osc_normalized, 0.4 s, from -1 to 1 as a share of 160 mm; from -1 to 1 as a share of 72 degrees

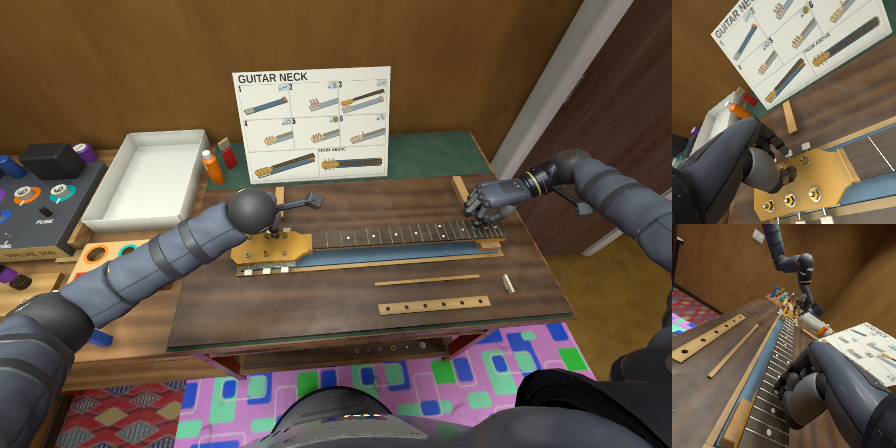R 468 -398 931, -7 34 -94, 9 94 33, 0, tips 21 43 81, 18 42 122, 6 43 75, -10 40 66, -22 39 60. L 524 68 945, 0 0 -100, -99 -10 0, 9, tips 15 -30 124, 15 -64 125, 7 -44 72, -10 -40 65, -21 -39 59. Base. Head -9 54. Camera 121 -12 1493, 58 -9 -81, -16 -99 0

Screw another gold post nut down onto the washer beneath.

[0.000, 0.001, 0.002, 0.000, 0.000, 0.000, 1.00, 0.000, 0.000, 0.000, -0.015, 0.032, 0.012, 0.000, 0.000, 0.000, 0.000, 0.000, 0.000, 0.000, 0.000, 0.000, 0.004, 0.115, -0.001, -0.005, -0.002, 0.049, 0.81, 0.000, 0.000, 0.000, 0.000, 0.000, 0.000, 0.005, 0.001, 0.008, 0.000, 0.000, 0.000, 0.000, 0.000, 0.000, 0.000, 0.000, 0.000, 0.000, 0.000]
